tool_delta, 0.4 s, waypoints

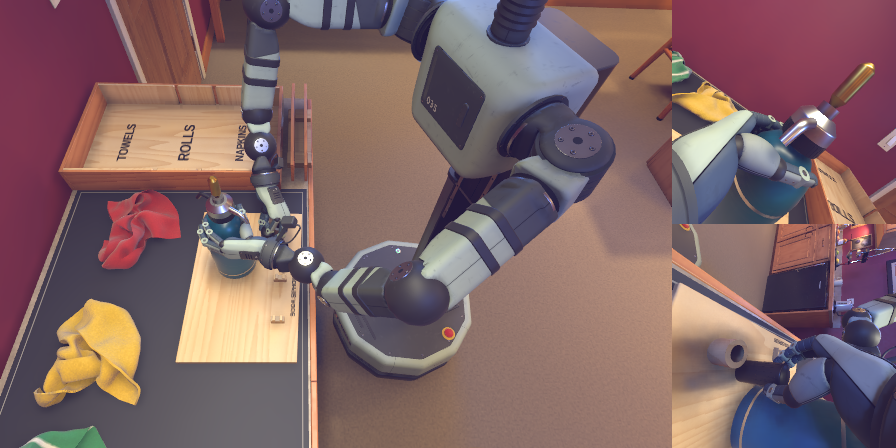R -109 831 522, -34 86 -37, 72 -1 -69, 25, tips 12 19 104, 21 57 106, 5 56 105, -8 34 52. L -189 710 478, -52 3 85, 85 -3 52, 65, tips 16 0 106, 19 -72 106, 6 -84 106, -9 -88 103. Base. Camera 1701, 5 83 55, 100 -6 0

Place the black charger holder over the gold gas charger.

R475500457500500500485t502520494i498489497m500491497r500500498 L492500500500499499485t492485501i500501500m499511500r500507502 B500500500
